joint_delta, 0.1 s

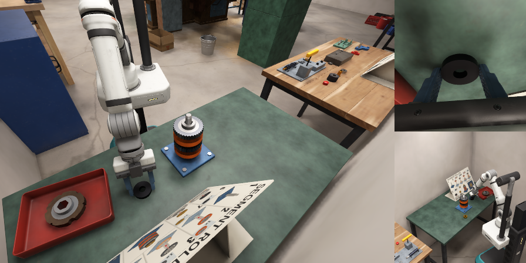R joints 3 36 111 1 12 -1, 640 -28 17, 36 -1 -93, 5 100 0, 55. Torso joints 440. Camera 955 -1 569, -63 30 -71, 38 92 5

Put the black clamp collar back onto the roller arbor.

R500483498499518501490
